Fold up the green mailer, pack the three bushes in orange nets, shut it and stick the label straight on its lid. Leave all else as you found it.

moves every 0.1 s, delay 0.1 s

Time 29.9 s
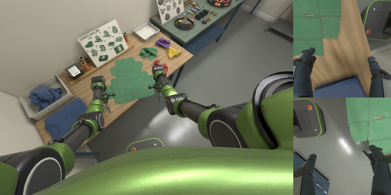C565 R523728369500600500479500598126t500425646i512574647m488574647e539640308 L420728345500600500522500402126t500575645i512426647m488426647e433640283

R500499499 L500499499
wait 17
R500500499501499501500t500501500i500499500m500499500 L501500500501501500500t500499500i500501500m500501500
R497503503505493504500t500509500i500491500m500491500 L502503505506507499500t500491500i500509500m500509500
R494506508510485507500t500512500i500488500m500488500 L503506510512515498500t500488500i500512500m500512500
R491508511514479509500t500511500i500489500m500489500 L504508514516521497500t500489500i500511500m500511500
R490508512515476509500t500510499i500490499m500490499 L505507515517524498500t500489500i500511500m500511500
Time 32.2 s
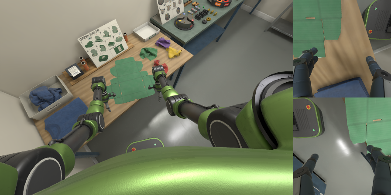C565 R522729370496600504473495596116t500433646i512566647m488566647e539641306 L421729347501600505515505401117t500568646i512434647m488434647e434641282

R490506511515475509500t500511500i500489500m500489500 L506506515517525498500t500489500i500511500m500511500
R491504511515474508500t500511500i500489500m500489500 L506504514517526499500t500489500i500511500m500511500
R491502509514474507500t500512500i500488500m500488500 L506502512516527500500t500489500i500511500m500511500
R492501508514473506500t500511498i500489497m500489497 L506501511515527501500t500489498i500511497m500511497
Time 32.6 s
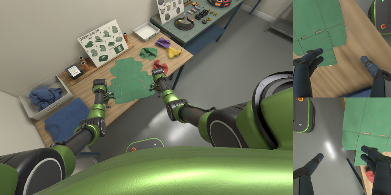C565 R519731374483597517449476583091t500445646i512553647m488553647e540644300 L422731353508597523488523403091t500555646i512447647m488447647e435644277

R492500505514473504500t500511493i500489492m500489492 L506499509514527502500t500489494i500511493m500511493
R493498504513473503500t500512487i500488486m500488486 L506498507513527503500t500488489i500512488m500512488
R493497503513472502500t500511487i500490489m500490489 L506497506512528504500t500488485i500512486m500512486
R494496502513472500500t500506499i500497500m500497500 L506496505512528505500t500495499i500503500m500503500
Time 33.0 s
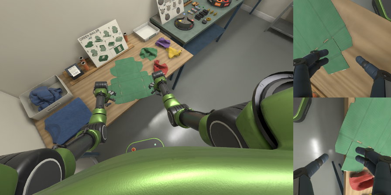C565 R516731377471592525429462559061t500460640i512538640m488538640e541647294 L424731357515593534460538416062t500541641i512461641m488461641e437647270

R495495501513472499500t500502497i500498497m500498497 L505495504511528506500t500499497i500501497m500501497
R496494499512472498500t500503499i500498499m500498499 L505495502510528506500t500499499i500501499m500501499
R497493498512472497500t500511494i500492495m500492495 L504494501509528507500t500490494i500508495m500508495
R498494497511472496500t500500496i500499496m500499496 L504494499509528508500t500498496i500501498m500501498
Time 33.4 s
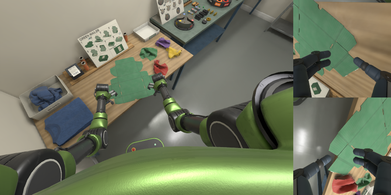C565 R514730378463589527415456528049t500466634i512532634m488532634e542649288 L426730359522589540434544439051t500535634i512467635m488467635e438649265

R499493497511472495500t500501499i500499499m500499499 L504493498508528509500t500495498i500503499m500503499
R500493496511472494500t500496499i500502499m500502499 L503493497508528510500t500503498i500499498m500499498
R501492496511473493500 L502492497507528511500t500502499i500499498m500499498
R502492495511474492500i500501499m500501499 L501492496506526511500
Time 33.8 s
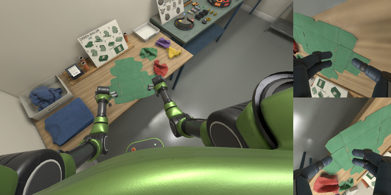C564 R513728378459588525409459494044t500469631i512530632m488530632e544651282 L428728359526588540415541467042t500530630i512470632m488470632e440651259

R502493497508482494500 L501494497504519509500
R501496498
R500498499502496499500
hold
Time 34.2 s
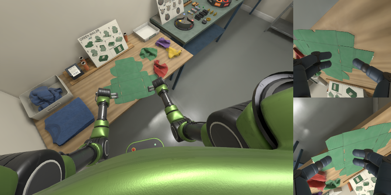C564 R513726377459588524411467470046t500468630i512531631m488531631e545652277 L428726358527589538406532490046t500532630i512469631m488469631e440652255

hold
hold
hold
L500499498
R501499498 L500499497
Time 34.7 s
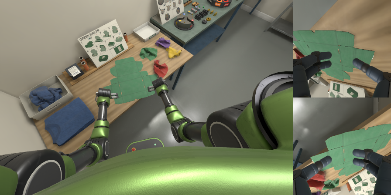C564 R513726377459588524411467468046t500468630i512531631m488531631e545652277 L428726358527589538406532491046t500532630i512469631m488469631e440652254

hold
R501499498
hold
hold
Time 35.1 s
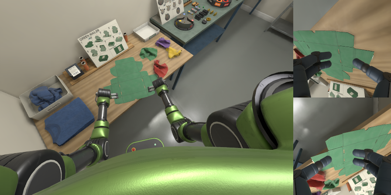C564 R513726376459588524411467468046t500468630i512531631m488531631e545652277 L428726358527589538406532491046t500532630i512469631m488469631e440652254

hold
R500501499 L501501499
R500508499e499508502 L501508499e500509501
R500515499e499517502 L500515499e500517501
R500520499e499523501 L500520499e500523500
R500518499e500520501 L500518500e500521500
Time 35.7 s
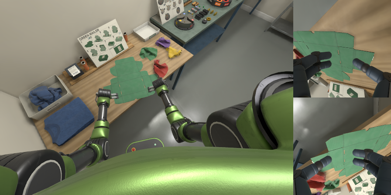C564 R513726376459588524411467469046t500468630i512531631m488531631e545652277 L428726358527589538406532491046t500532630i512469631m488469631e440652254

hold
R500505499
hold
R500500499
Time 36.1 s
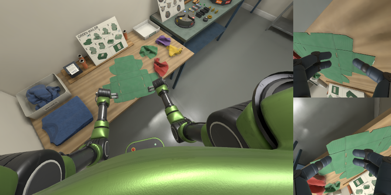C565 R513726376459588524411467469046t500468630i512531631m488531631e545652276 L428726358527589538406532491046t500532630i512469631m488469631e440652254

hold
L500500499
hold
B503499501
B510498502
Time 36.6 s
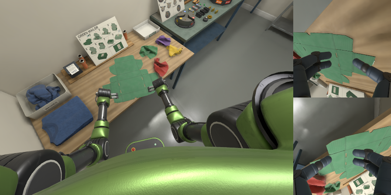C564 R513726376459588524411467469046t500468630i512531631m488531631e545652277 L428726358527589538406532491046t500532630i512469631m488469631e440652254

B521496504
B531494506
L500502503500500500500 B540492509
B546490510
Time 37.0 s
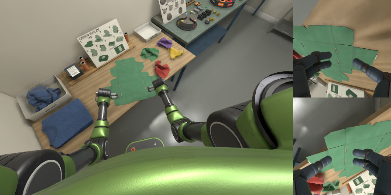C564 R513725378459588525411468468046t500468630i512531631m488531631e545652280 L428725359527588539406532491046t500532630i512469631m488469631e440652257

B551489511
B553489511
B552490511
B550490511
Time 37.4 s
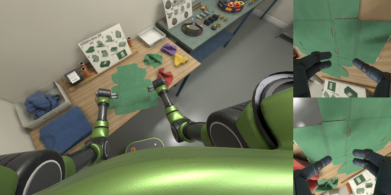C565 R513726376459588524411467469046t500468630i512531631m488531631e545652273 L428726358526588538406532491046t500532630i512469631m488469631e440652251

B546491510
B540492509
B532494507
L500498498 B523495505
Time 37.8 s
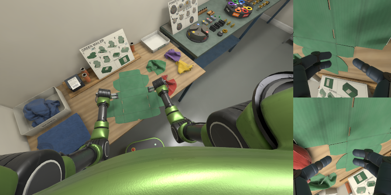C565 R513726375459588524411467469046t500468630i512531631m488531631e546652273 L428726357527588538406532491046t500532630i512469631m488469631e441652251

B513497502
hold
hold
hold
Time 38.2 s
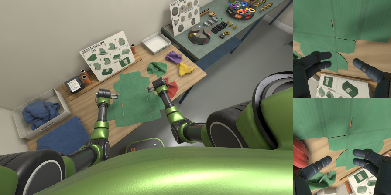C565 R513726375459588524411467469046t500468630i512531631m488531631e546652275 L428726357526588538406532491046t500532630i512469631m488469631e440652252

hold
hold
hold
hold
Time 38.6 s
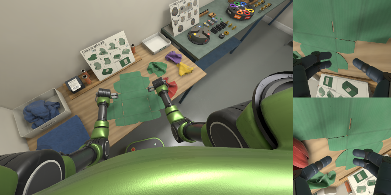C564 R513726377459588524411467469046t500468630i512531631m488531631e545652277 L428726358527588539406532491046t500532630i512469631m488469631e440652254

hold
hold
hold
hold
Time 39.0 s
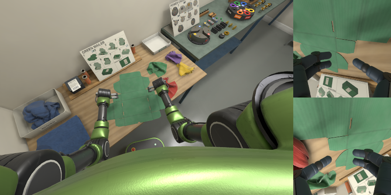C564 R513726376459588524411467469046t500468630i512531631m488531631e545652276 L428726358526588539406532491046t500532630i512469631m488469631e440652254

hold
R501512500 L501512500
R501524500 L501524500
R502533500 L502533500
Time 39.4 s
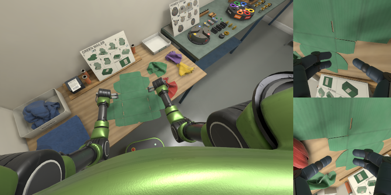C564 R513728376459588524411467468046t500468630i512531631m488531631e545652277 L428728358527588538406532491046t500532630i512469631m488469631e440652254

R502535500 L501535500
R502530500 L501530499
R501524499 L501523499
R500519499 L501519498
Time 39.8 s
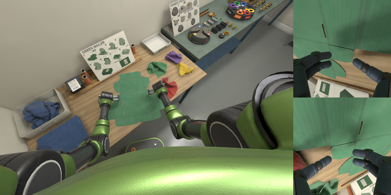C564 R514738377459588524411467468046t500468630i512531631m488531631e544651280 L428739358527588538406532491046t500532630i512469631m488469631e440651258

R500515498 L500515499
R500510499 L500510499
hold
hold
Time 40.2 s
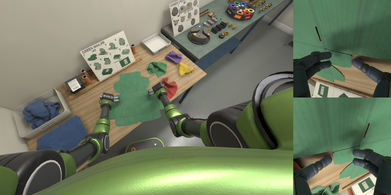C564 R514743377459588524411468468045t500469629i512531631m488531631e543650283 L428743359526588539406532492045t500531629i512469631m488469631e440650261

Rt500498501
Rt500497501
Rt500497502 Lt500503502
R498502495t500496502 L504502497
R496500491 L508500494
R495499489t500496502 L509499492t500504502
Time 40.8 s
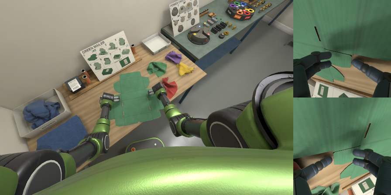C564 R514743377460588525411468468045t500470628i512531631m488531631e543650284 L428743359526589539405531491044t500531628i512469631m488469631e440650262

Rt500497502 L507500493t500503502
Rt500497502 Lt500503502
hold
hold
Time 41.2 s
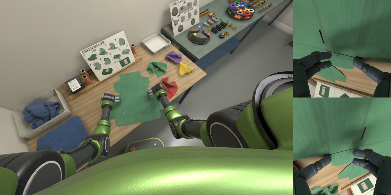C564 R513742375460588524411468468047t500467630i512531631m488531631e544651281 L430742357526588539405531492047t500533630i512469631m488469631e440651259

Rt500499501 Lt500501501
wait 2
Rt500500501 B498502500
Lt500500501 B497503500
B496504500
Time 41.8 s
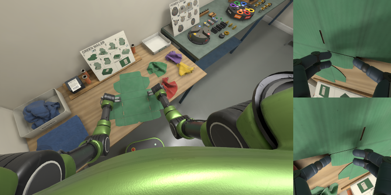C565 R512742375460588524411468468047t500467630i512531631m488531631e543651281 L430742357526588539405531492046t500532630i512469631m488469631e440651259

R499501496 B495504500
Rt500499500 Lt500502500 B494506500
B493506500
Lt500503500 B493507500
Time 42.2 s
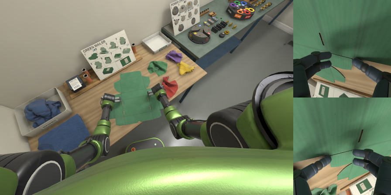C564 R512742375460588524411468468047t500467630i512531631m488531631e544651281 L430742357526588539405532492045t500531630i512469631m488469631e440651259

B493507500
Rt500501500 B493507500
Lt500503501 B493506500
B493506500
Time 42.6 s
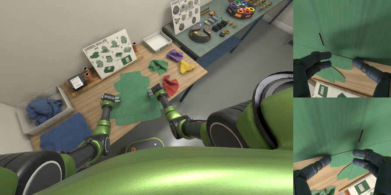C564 R513742375460588524411468468047t500467630i512531631m488531631e544651281 L431742357526588539406532492045t500532629i512469631m488469631e441651259

B493506500
B494506500
B495505500
B496504500
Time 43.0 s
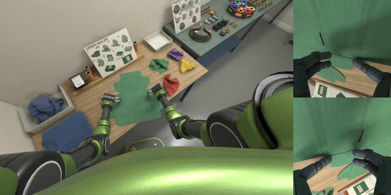C564 R512742375459588524411468468046t500468630i512531631m488531631e544651281 L430742357526588539406532492046t500532629i512469631m488469631e440651259

B497503500
hold
B499500501
B497494508
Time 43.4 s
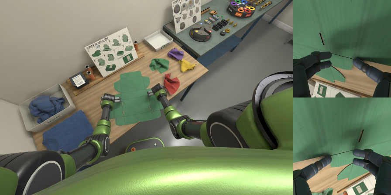C564 R513742375460588524411468468046t500468630i512531631m488531631e544651281 L431742357526588539406532492046t500532629i512469631m488469631e441651259

R500501499500500500500 B492483520
Rt500499500 B487470535
B483459547
B481450556
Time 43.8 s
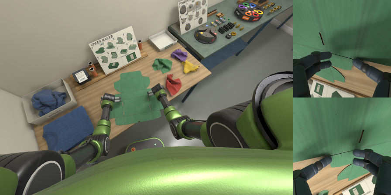C565 R514742374460589524411468468046t500468629i512531631m488531631e545651280 L432742357527588539406532492045t500532629i512469631m488469631e441651260

B479444563
B478442566
Lt500502501 B478442566
B480446562
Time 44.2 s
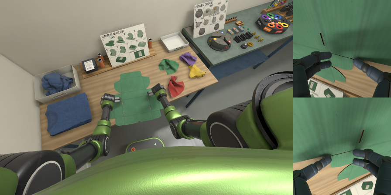C564 R513742375460588524411468468046t500468629i512531631m488531631e543651282 L431742357526588539405532492047t500533630i512469631m488469631e440651259

B482452556
R498500500t500500501 B485461546
Lt500501501 B488472534
B493484519
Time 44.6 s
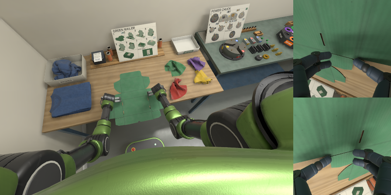C564 R512743375460588524411468468046t500468629i512531631m488531631e541651281 L429742357526588539405531492047t500533630i512469631m488469631e437651261

hold
hold
Lt500501500
hold
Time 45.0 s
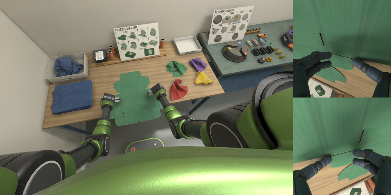C564 R512742375460588524411468468046t500468629i512531631m488531631e543651281 L430742357526588539406532491045t500531630i512469631m488469631e440651259

hold
hold
R503498503500500500500t500492509i500507508m500507508 L497498502500500500500
R505495507t500482518i500515516m500515516 L493496505
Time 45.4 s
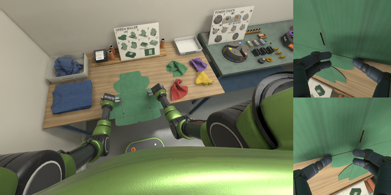C564 R512742375460588524411468468045t500469630i512531631m488531631e543651281 L430742357526588539406532492046t500532629i512469631m488469631e440651259

R507483508t500471517i500522514m500522514 L490490505
R508474505t500467512 L491484504501500499500
R507473501t500469504i500512502m500512502 L495486511503503494500t500499500
R503474496t500479499 L500490521506506488500
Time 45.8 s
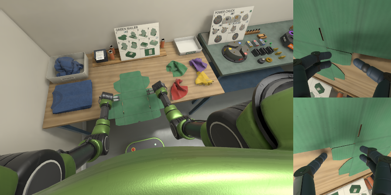C564 R515736377461589524410469469090t500446648i512553646m488553646e545651281 L428739359527588539406533492047t500534630i512469631m488469631e440651260

R487482482499496499500t500497498 L502494529509508484500
R470492466497493497500t500504498i500502500m500502500 L502496531511508482500
R458500453496490496500 L502497532511509481500
R455503447496488495500 L501497532511508482500
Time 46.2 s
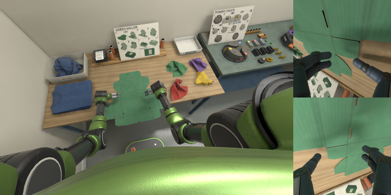C565 R509731370461590521411470465102t500439646i512557646m488557646e545652275 L429738367545578543413549503046t500533630i512469631m488469631e436649265

R457504443496488495500t500501500 L501497527509507485500
R461504441496487494500 L500497520507505489500
R465503438496487494500 L501497511
R469503435497487493500 L501498505502501497500
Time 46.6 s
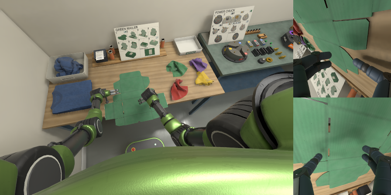C565 R496733352465593512415474455100t500440646i512558646m488558646e546653268 L430737376561565546423562515046t500533630i512469631m488469631e431644277

R474502433497487493500
R478501431498486492500
R483500431498486492500
R487499432499486492500 L500499499
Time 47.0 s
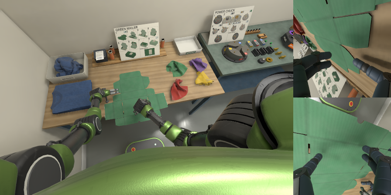C564 R487734330473596505420480443100t500440646i512558646m488558646e549653262 L430736377562563547424563516046t500533630i512469631m488469631e430642279

R493499443499488493500
R497498457500491495500
R500499474500494497500
R500499487
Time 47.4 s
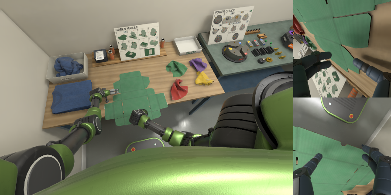C564 R485733312480598502427486433100t500440646i512558646m488558646e555653258 L430736377562563547424563516046t500533630i512469631m488469631e430642279

hold
hold
hold
hold
hold
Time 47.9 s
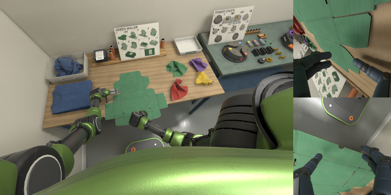C564 R485733310481598501428486432100t500440646i512558646m488558646e556653257 L430736377562563547424563516046t500533630i512469631m488469631e430642279

hold
R500500500
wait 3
R501505499 L503502499
R501511498 L506504500
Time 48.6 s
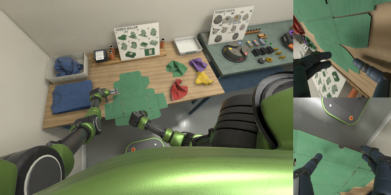C564 R484733311480598501428486432100t500440646i512558646m488558646e556653258 L430737377562563547424563516046t500533630i512469631m488469631e430642279

R501516498 L508507500
R501518498 L508507500
R501518499 L506505499
R501517499 L504503499
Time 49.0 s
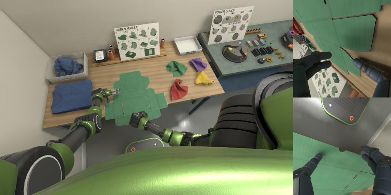C564 R485739310481598501428486432100t500440646i512558646m488558646e555653258 L432739378562563547424563516046t500533630i512469631m488469631e430641281

R501512499 L509501501
L516499503
L523499504
L526498504
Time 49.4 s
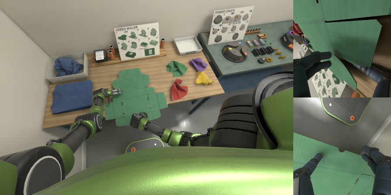C564 R485742310481598501428487432101t500440646i512558646m488558646e554653259 L435739378562563547424563516046t500532630i512469631m488469631e431641283

Rt500501499 L526496505t500500499
R500499499 L525495504
R500493500 L518495502
R500485502t500501500
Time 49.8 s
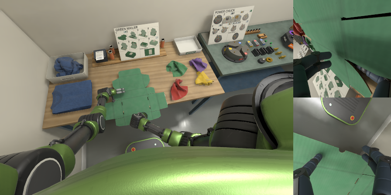C564 R485742310481598501428487432100t500441645i512558646m488558646e553653259 L443739380562563547424563516046t500532629i512469631m488469631e434641282

R501479503 Lt500500501
R501478506t500500501
R501484518501501499500
R502492532501502498500
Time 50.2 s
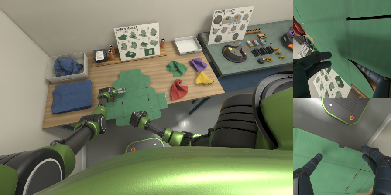C564 R485736312480598501428486432099t500441645i512558646m488558646e555653258 L445738380562563547424563516046t500533630i512469631m488469631e435642281

R502497543502504497500 L500499500t500499500
R502500548503504497500
R502501550503504497500
R502501550503504497500 Lt500499499
